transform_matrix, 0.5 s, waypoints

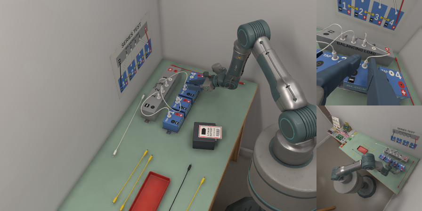R 654 -262 119, 90 13 -42, 14 -99 0, 22. Camera -12 893 1447, 41 -52 -75, -83 -56 -7
matrix: 0.417 0.141 0.898 0.654 0.064 -0.990 0.126 -0.262 0.907 0.005 -0.422 0.119; gripper: 0.022

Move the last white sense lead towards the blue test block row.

matrix: 0.221 0.520 0.825 0.670 0.507 -0.784 0.358 -0.174 0.833 0.339 -0.437 0.168; gripper: 0.000
